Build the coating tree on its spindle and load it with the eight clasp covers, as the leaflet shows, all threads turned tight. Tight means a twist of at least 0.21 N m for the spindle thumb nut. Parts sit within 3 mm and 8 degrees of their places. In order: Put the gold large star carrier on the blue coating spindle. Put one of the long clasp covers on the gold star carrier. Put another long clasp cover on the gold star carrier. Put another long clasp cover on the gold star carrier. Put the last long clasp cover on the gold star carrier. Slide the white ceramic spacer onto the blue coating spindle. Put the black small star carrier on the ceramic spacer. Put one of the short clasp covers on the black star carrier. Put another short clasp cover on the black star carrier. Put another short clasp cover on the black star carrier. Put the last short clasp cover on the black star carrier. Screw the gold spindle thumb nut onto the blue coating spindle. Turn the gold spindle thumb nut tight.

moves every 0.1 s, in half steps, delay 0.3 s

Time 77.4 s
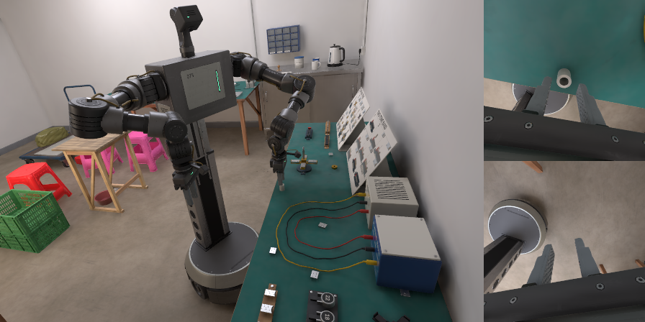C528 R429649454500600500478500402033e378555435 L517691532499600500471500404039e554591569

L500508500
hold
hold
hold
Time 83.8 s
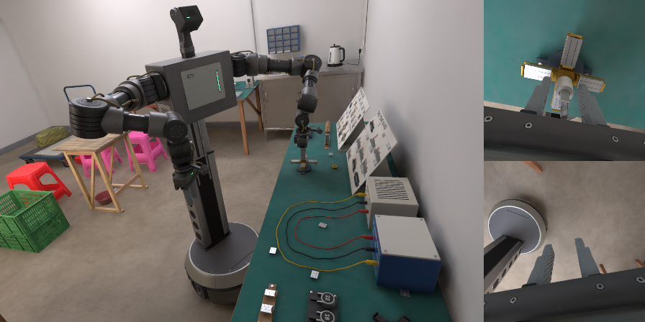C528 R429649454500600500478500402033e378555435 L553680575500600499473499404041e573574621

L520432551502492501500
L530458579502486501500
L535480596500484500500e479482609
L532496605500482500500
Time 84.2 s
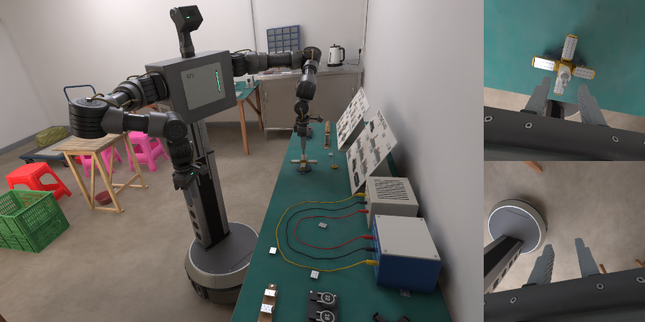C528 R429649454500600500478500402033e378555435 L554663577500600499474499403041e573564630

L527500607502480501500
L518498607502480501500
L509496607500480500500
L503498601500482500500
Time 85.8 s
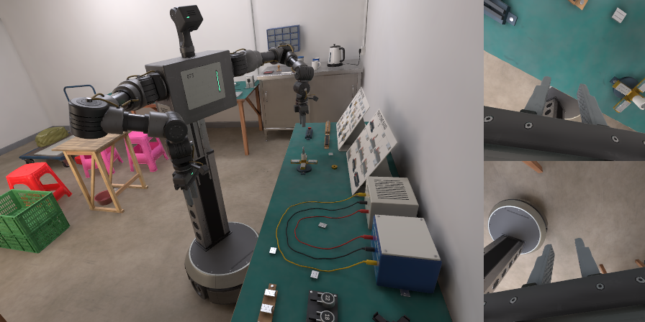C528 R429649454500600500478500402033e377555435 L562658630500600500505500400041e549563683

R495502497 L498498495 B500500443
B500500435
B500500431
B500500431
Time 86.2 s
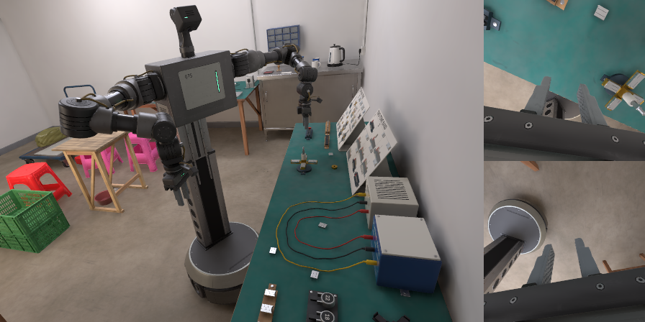C528 R415649454500600500468500405033e358555442 L566658615500600500494500400042e560563665

B500500435
B500500444
B500500455
B500500469
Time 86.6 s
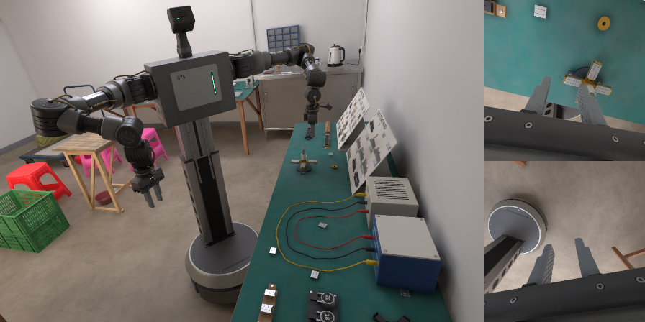C528 R387649458500600500449500414033e329555458 L569658583500600500474500404042e573563634

R502498501 L501500503 B500500485
R504498500 L502500505 B504500493
B512500488
B523500476
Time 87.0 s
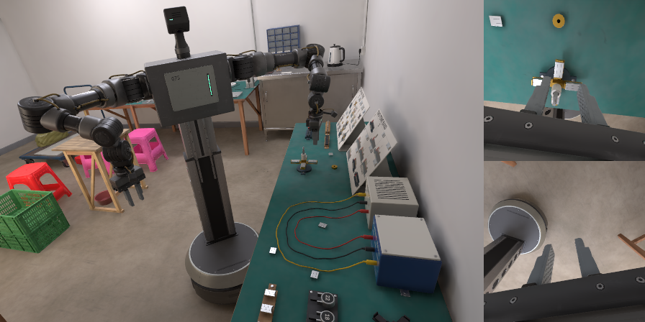C528 R371649463500600500439500421033e317555468 L567658565500600500462500408041e577563618

R499504493 L501502489 B534499465
B543498454
R496506491 B551497445
L497498496 B557497440
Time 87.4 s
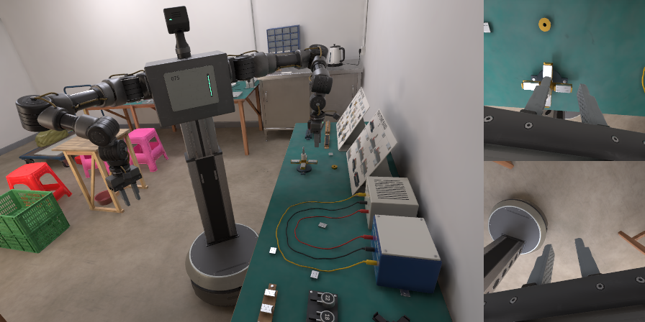C528 R368648460500600499435500424033e312555466 L568658553500600500457499410041e582563600

L496498498 B562497437
R499500502 B565496432
B565496430
B564496432
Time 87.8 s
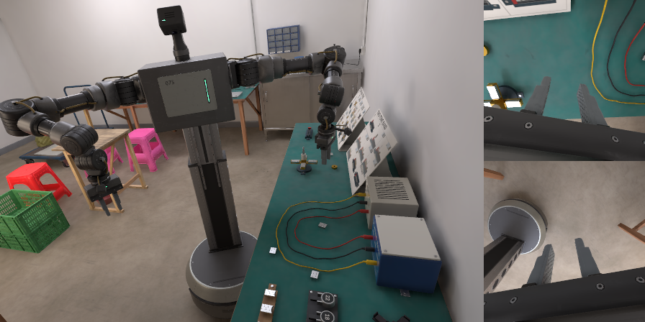C528 R351649447500600500423500437033e297555463 L565658503500600500442500418042e587563545

B561496437
B556497441
B549497449
B541498457
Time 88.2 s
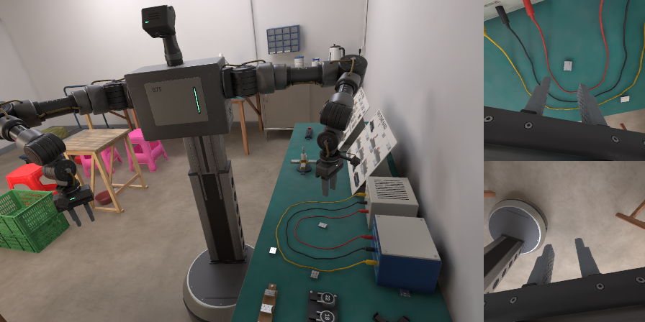C528 R330649436500600500411500454033e280555464 L550659446500600501426500432042e580563483

B532499468
L503500506 B521499479
R503496504 B510499489
R504496505 L505498507
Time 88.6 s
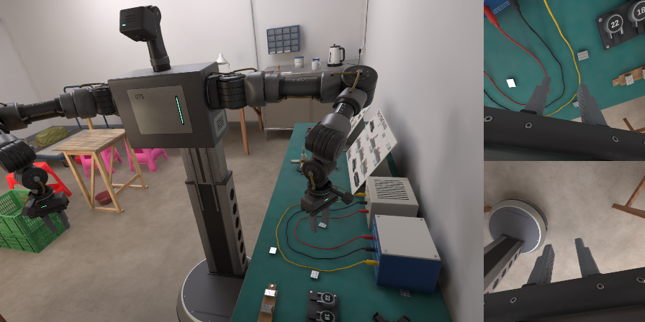C528 R312649431500600500405500468033e269555466 L532658408500600501417500444041e569563445

hold
hold
hold
hold
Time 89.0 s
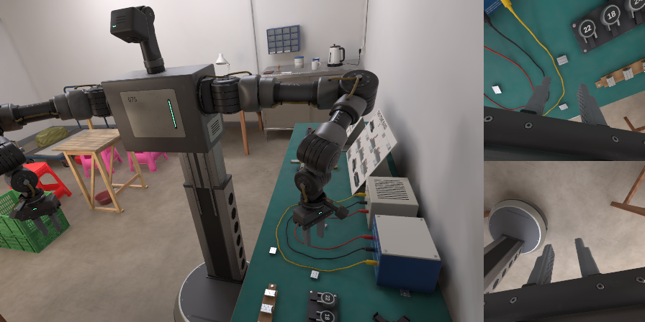C528 R310649431500600500404500471033e267555466 L528658402500600501416500446041e567563440

hold
hold
hold
hold
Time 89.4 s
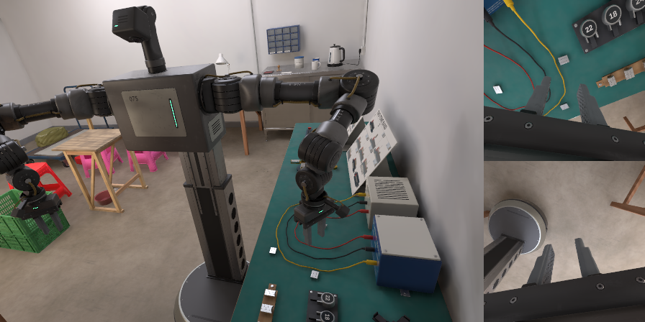C528 R310649431500600500404500471033e267555466 L528658402500600500416500446041e567563440

hold
L512500481 B500500500
L530502461
L549504442
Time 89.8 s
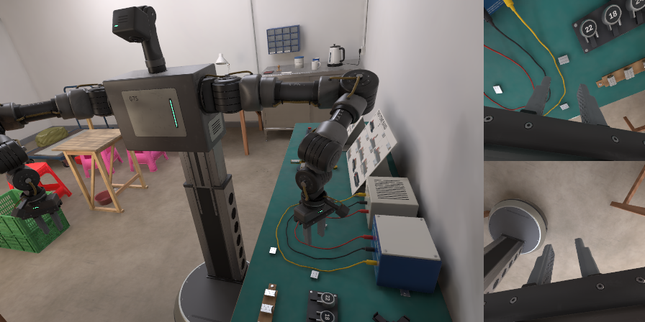C528 R310649431500600500404500471033e267555466 L528658402500600500416500447041e567563440

L562506426
L568506418
L567504416498498499500
L567504416
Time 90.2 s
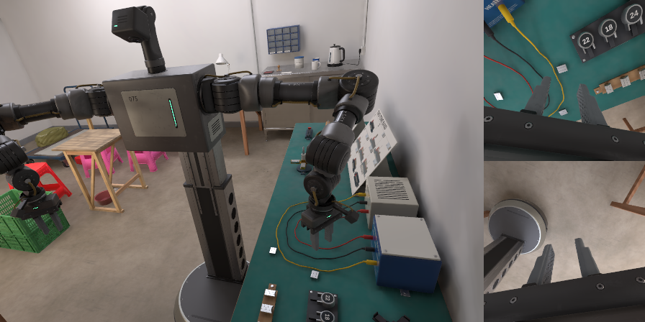C528 R310649431500600500404500471033e267555466 L536659393500600500416500447041e566563436

L569504417
L569510417
L566520417499498497500
L558544429e446520419
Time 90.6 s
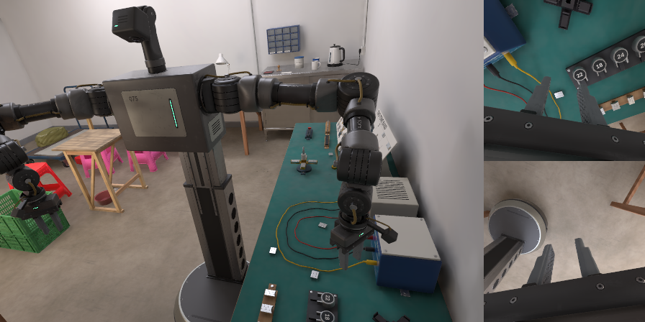C528 R310649431500600500404500471033e267555466 L550660375499600500416500446041e561563426

L547566441e438534420
L532580461
L518584478
L509572491
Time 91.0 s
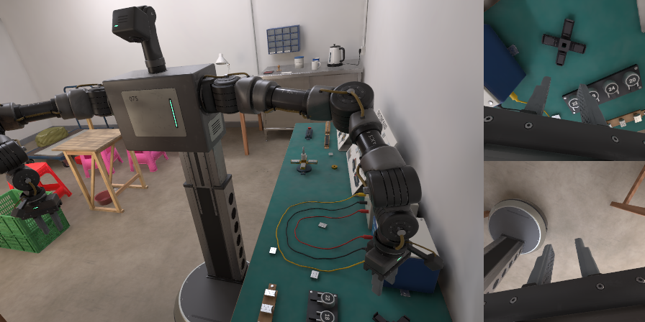C528 R310649431500600500404500471033e267555466 L564667359500600500417500445041e550568409

L504552497
L502530501
hold
hold
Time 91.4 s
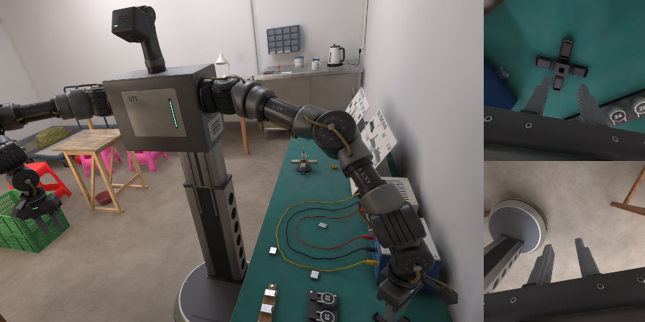C528 R310649431500600500404500471033e267555466 L567683354500600500416500445041e541580402

hold
L504516502
L507532504499502502500
L505540503
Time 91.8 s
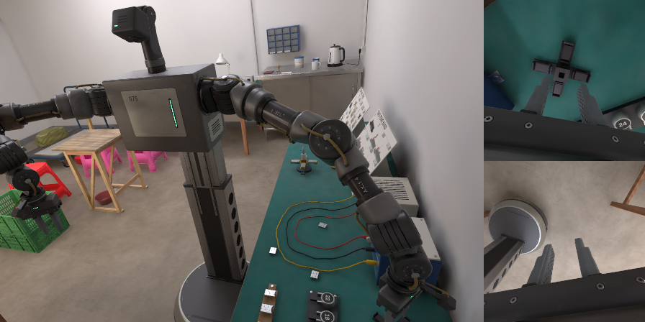C528 R310649431500600500404500471033e267555466 L567685354501600500416500445041e541581401

L504536500
L502530501
L500524500
hold
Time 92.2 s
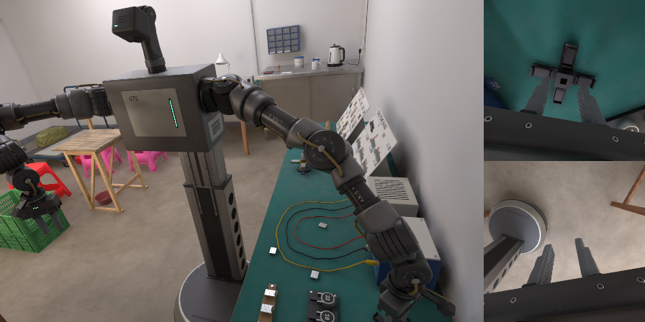C528 R310649431500600500404500471033e267555466 L569693355500600500416499446041e536589400

L500504500
hold
hold
L500500500500500500460
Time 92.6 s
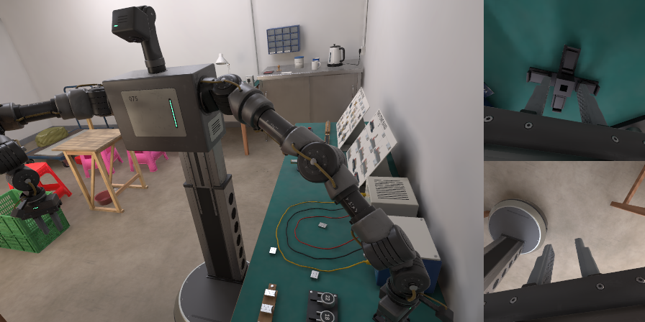C528 R310649431500600500404500471033e267555466 L569696355500600500416500446041e533593400

L500500500500500500460
L499500502500500500460
L499498502500500500463
L500498500
hold
L500496500
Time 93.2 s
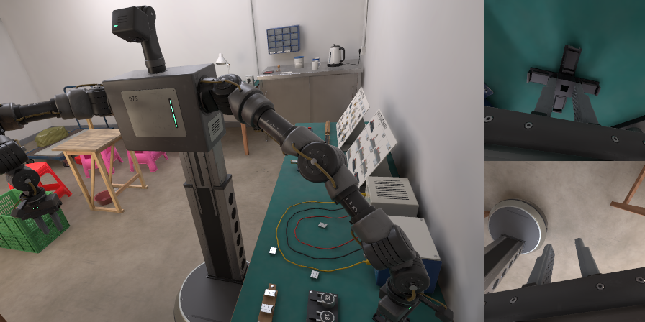C528 R310649431500600500404500471033e267555466 L569696355500600500416500446026e534593400

L500478500
L500454500501500498500
L502424501
L498402504502504501500
L496392512502506501500
